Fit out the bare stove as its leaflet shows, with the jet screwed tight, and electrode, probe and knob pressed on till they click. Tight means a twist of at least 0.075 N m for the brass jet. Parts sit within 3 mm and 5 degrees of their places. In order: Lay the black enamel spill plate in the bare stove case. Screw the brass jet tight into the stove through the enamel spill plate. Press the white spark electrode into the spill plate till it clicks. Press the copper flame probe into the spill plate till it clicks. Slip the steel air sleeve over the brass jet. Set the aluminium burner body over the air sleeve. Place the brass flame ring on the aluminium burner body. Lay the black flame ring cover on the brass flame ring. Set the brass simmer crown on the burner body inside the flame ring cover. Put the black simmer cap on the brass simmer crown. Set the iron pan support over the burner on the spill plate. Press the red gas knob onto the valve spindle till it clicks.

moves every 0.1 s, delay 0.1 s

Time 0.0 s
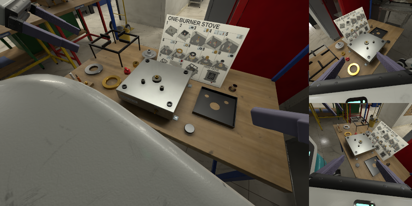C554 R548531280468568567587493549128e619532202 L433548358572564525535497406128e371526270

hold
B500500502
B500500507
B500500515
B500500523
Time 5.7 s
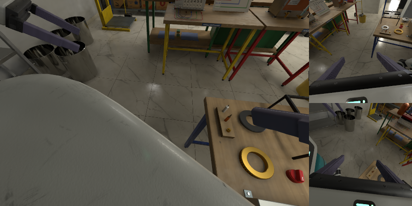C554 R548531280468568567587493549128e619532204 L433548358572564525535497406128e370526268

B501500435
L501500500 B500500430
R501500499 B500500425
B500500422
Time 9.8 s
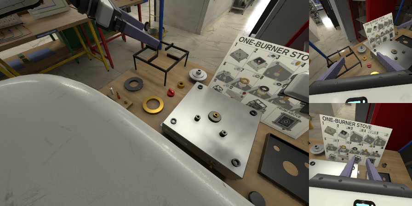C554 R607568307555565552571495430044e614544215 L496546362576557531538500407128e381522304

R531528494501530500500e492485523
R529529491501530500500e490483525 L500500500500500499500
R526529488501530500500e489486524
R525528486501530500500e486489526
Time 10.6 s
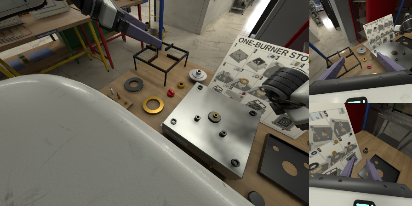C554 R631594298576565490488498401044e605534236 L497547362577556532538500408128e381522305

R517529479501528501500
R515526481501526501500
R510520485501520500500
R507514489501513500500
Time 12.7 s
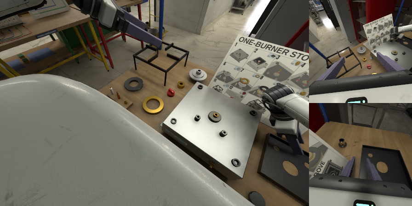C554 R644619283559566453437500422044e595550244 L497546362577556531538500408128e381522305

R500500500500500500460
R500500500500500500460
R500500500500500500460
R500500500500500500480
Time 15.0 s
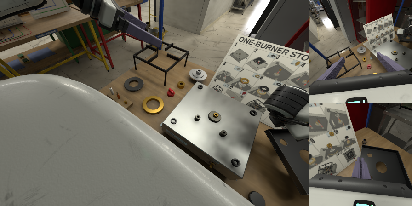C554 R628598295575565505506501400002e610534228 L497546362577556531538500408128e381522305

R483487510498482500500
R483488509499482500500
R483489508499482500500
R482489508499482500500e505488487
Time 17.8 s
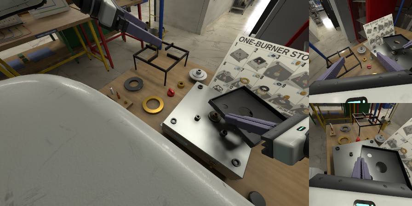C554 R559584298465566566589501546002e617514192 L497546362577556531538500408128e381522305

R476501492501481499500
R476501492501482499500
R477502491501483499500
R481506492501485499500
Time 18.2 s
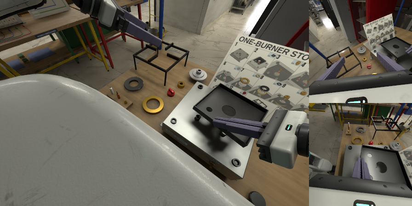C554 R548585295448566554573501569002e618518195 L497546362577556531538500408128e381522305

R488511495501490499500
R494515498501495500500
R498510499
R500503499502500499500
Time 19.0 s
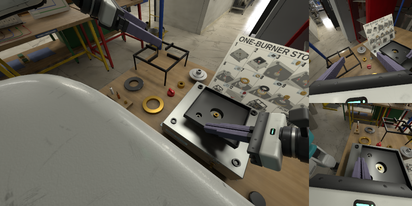C554 R543590293442566548563500577002e619524198 L497546362577556531538500408128e381522305

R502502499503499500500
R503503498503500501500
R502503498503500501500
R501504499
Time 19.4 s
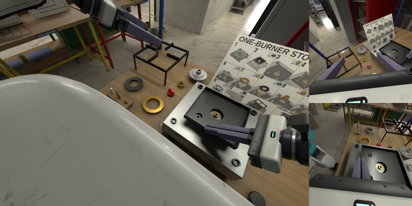C554 R543592292440564549563499578002e619527197 L497546362577556531538500408128e381522305

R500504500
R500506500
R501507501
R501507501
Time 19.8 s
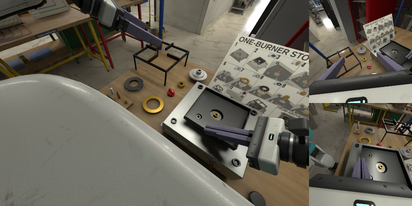C554 R543593292440563550563498578002e619528196 L497546362577556531538500408128e381522305

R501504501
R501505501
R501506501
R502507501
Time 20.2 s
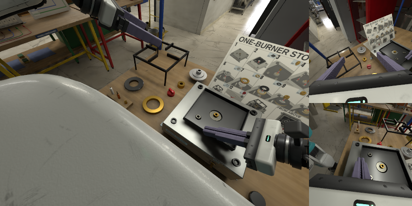C554 R543595292440563550562497578002e619529197 L497546362577556531538500408128e381522305

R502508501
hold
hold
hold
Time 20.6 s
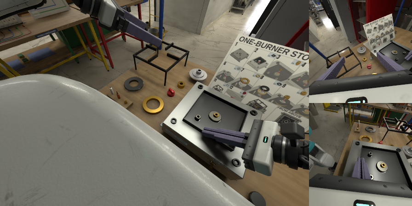C554 R543597292440563549562498578002e619531197 L497546362577556531538500408128e381522305

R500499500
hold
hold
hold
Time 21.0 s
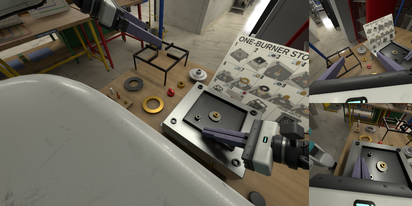C554 R543597292440563550563498578002e619530197 L497546362577556531538500408128e381522305

R500500500500500500517
R501501500
hold
R501501501
hold
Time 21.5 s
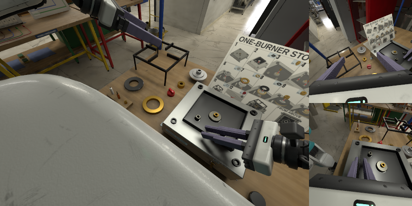C554 R543597292440563550563498578019e619531197 L497546362577556531538500408128e381522305

R500501500
hold
hold
R504489497 L497507499497495502460
R508478494 L493514499493489503460
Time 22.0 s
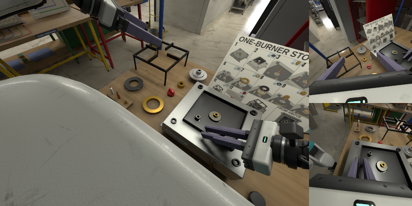C554 R543597292440563549563498578019e619531197 L497546362576556532539499408128e381522305

R516472491500504500500 L490521498488483505460
R524471488500508500500 L487527497485479506500
R534472486501512501500 L486529497484477507460
R541475483501516501500 L485529497483476507460
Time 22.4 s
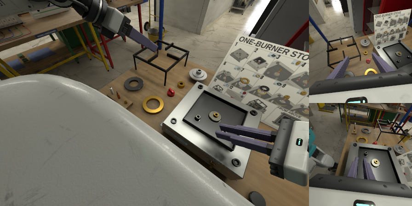C554 R552585288445563555569498572019e619527186 L492556361562568539562487423081e382520305

R545476482501518501500 L485529496483475507467
R545476482501518501500 L485530495483475507500
R546476482501518501500 L485530495483476507500
R546476482501519501500 L485529494483476508500
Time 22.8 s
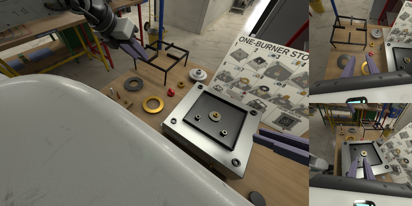C554 R572574280461561569586498551019e614527162 L486569360540584538587479455040e387524314

R547476482501519501500 L485528493482476508500
R547476482501518501500 L486528493483476507500
R547476481501518501500 L486529493483476507500
R546476481501518501500 L486528492483476508500
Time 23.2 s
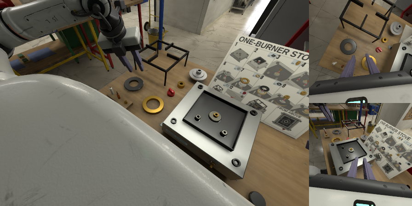C554 R592563271481559579597498525019e604531145 L480581357518595525598483494040e395533324

R546476481501518501500e484513483 L487527492484477507500
R547476481502519500500 L488525493485479507500
R545477481502518500500 L490519494488483505500
R542480481501516501500 L494513495492488504500
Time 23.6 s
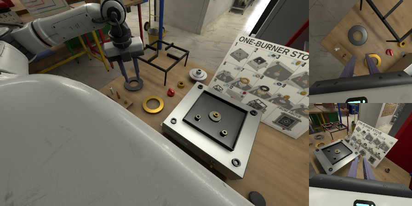C554 R612553262503557582600499498019e597536137 L474593354503600505596496529040e401540329

R534483485500513501500 L497506497496494502500
R523488490500510500500
R512494495
hold
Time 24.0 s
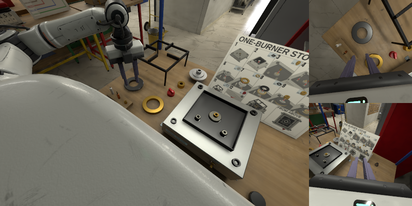C554 R625546256516556581598500480019e595537135 L473595353500600500593500537040e403542329

hold
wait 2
B499500500
B490500499
B476500498
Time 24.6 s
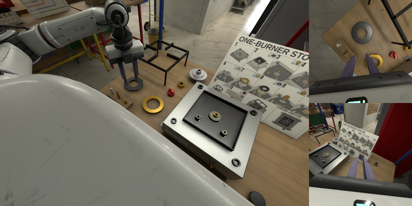C554 R625546256517556581598500480019e595537135 L473595353500600500593500537040e403542329

B463500497
B460500497
L500500500 B468500498
B485500499
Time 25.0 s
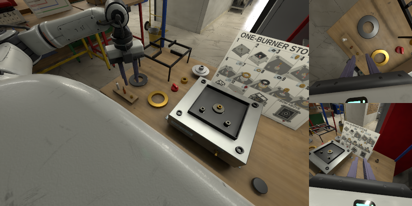C554 R625546256517556581598500480019e595537135 L473595353500600500593500537040e403542330

hold
hold
hold
R499499499
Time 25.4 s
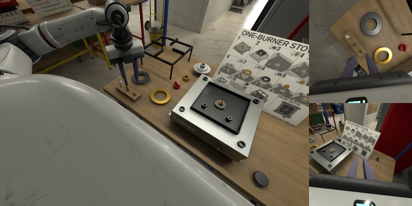C554 R625546256517556581598500480019e595537134 L473595353500600500593500537040e402542329

hold
hold
hold
hold
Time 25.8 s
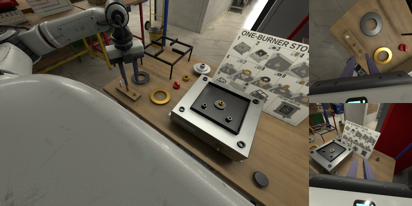C554 R625546256517556581598500480019e595537135 L473595353500600500593500537040e403542330

L500509500
L500518501
L500527501
L500531502
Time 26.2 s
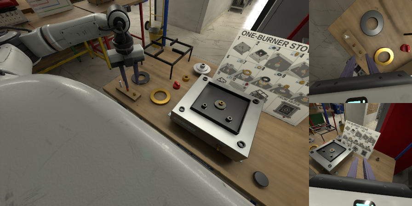C554 R625546256517556581598500480019e595537135 L473600353500600500593500537040e402542329

L500532502
L500529501
L500523500
L500517500
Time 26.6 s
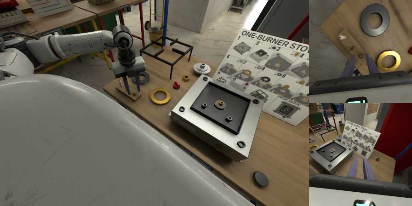C554 R625546256517556581598500480019e595537135 L473614353500600500593500537040e402545328

L500509500
hold
hold
L500499500500500500460
hold
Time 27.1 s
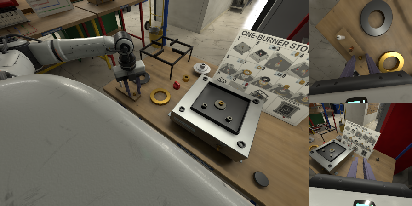C554 R625546256517556581598500480019e595537135 L473617353500600500593500537040e402546328

hold
hold
hold
hold
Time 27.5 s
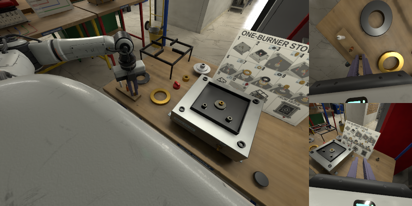C554 R625546256517556581598500480019e595537135 L473617353500600500593500537013e402546328

hold
hold
L500489500
L503477499
L513472496
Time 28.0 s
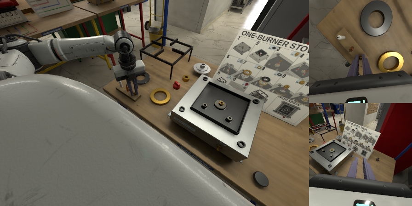C554 R625546256517556581598500480019e595537135 L473615353500600500593500537013e402545328

L525472492500501500500
L536473490500503501500
L542475488500503500500
L544476486500503500500e544502521
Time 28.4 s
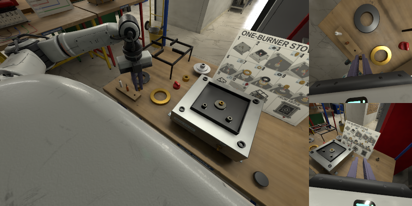C554 R625546256517556581598500480019e595537135 L483603350500600500594500535013e411549333

L545476486500503500500e545487521
L546477486500503500500e544480519
L546479486499503499500e543476515
L547481486499503499500e544475511
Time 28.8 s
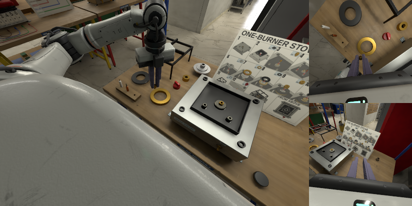C554 R625546256517556581598500480019e595537135 L502592344499600500595501531013e431546342

L548483485500502499500e543472508
Re500502499 L548487485500503499500e544471504
L549490486500503499500e547480500
L550493485500503499500e549489497
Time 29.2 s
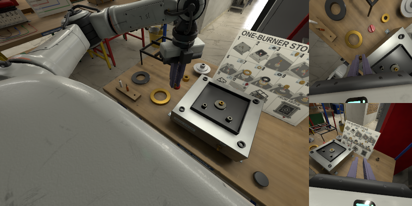C554 R625546256517556581598500480019e595537135 L523585338499600500596501527013e450534345

L550496485500503499500
L550500485500503499500
L551502485501503499500
L551503485501503499500
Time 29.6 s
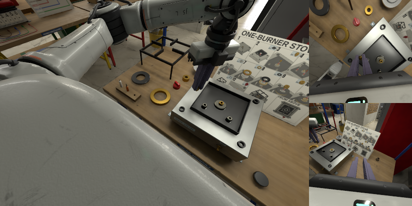C554 R625546256517556581598500480019e595537135 L544583331499600499597501522013e472531342

L549504485500503499500
L542507487500503499500
L533509490
L520513495501502498500
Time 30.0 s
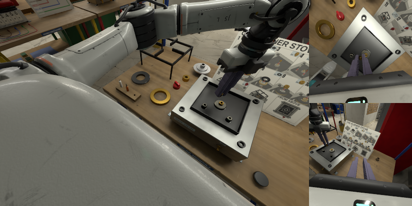C554 R625546256517556581598500480019e595537135 L565585324499600499598501518013e492530332

L508516498
L501512500
hold
hold
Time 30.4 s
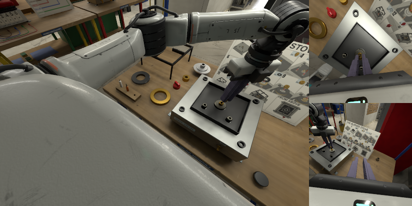C554 R625546256517556581598500480019e595537135 L570591323500600500599500516013e496532329

hold
L500500500
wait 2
L500501500
L499503501499500501500
L499505501
L499505500
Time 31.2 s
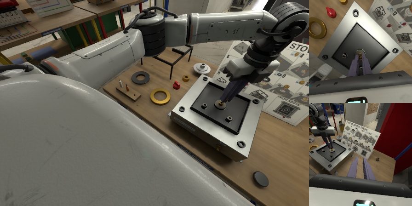C554 R625546256517556581598500480019e595537135 L570591323500600500599500516013e496532330

L499505500
L499505500
L500505500
L501506500
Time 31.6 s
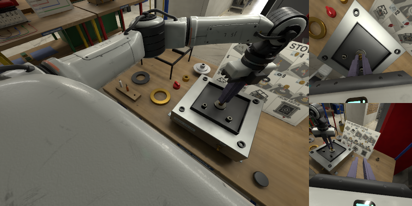C554 R625546256517556581598500480019e595537135 L570593323500600499599501516013e496534330

L501506499
L500500500500500500500
L501500499
hold
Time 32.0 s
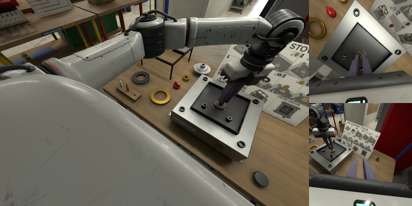C554 R625546256517556581598500480019e595537135 L570594324499600500599501516013e495534330

hold
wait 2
L502500499500522499500
L502500499499544499500
L501500499499552500500
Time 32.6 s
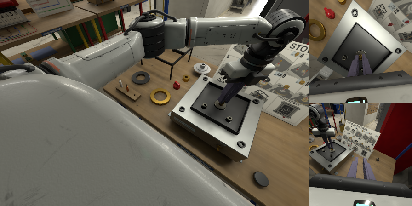C554 R625546256517556581598500480019e595537135 L570594323500600500600500504013e495534330

L501500499500552499500
L501500499500552499500
L500500499499553500500
L500500499499553500500
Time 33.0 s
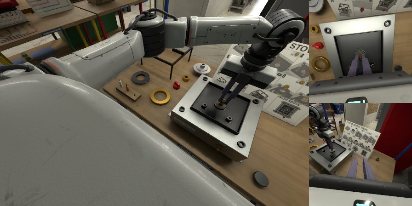C554 R625546256517556581598500480019e595537135 L570594323500600500574500433013e495533330

L500500500500552499500
L500500500500552499500
L499500500499553500500
L499500501500553500500
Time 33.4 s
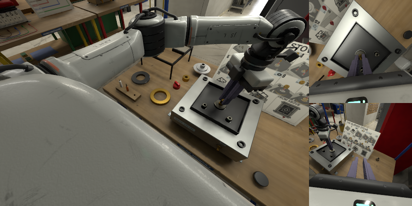C554 R625546256517556581598500480019e595537135 L570594323500600500504500400013e495533330

L499500501500552500500
L499500502500552500500
L500500502500552500500
L500500502500552500500
